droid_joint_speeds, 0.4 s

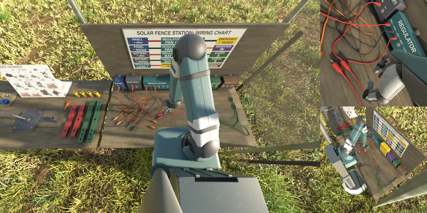R joints -18 44 141 -31 -12, 376 112 88, -14 -18 -97, 86 46 -21, 16, tips 17 25 106, 17 68 107, 6 43 75. Torso joints 789. Base. Head 0 64. Camera 2 173 899, 44 0 -90, 0 -100 0

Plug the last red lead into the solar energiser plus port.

[-0.32, 0.10, 0.07, -0.09, -0.05, 0.84, 0.000, 0.000, 0.000, 0.000, 0.000, 0.000, 0.000, 0.000, 0.000, 0.000, 0.000, 0.000, 0.000, 0.00, 0.00]
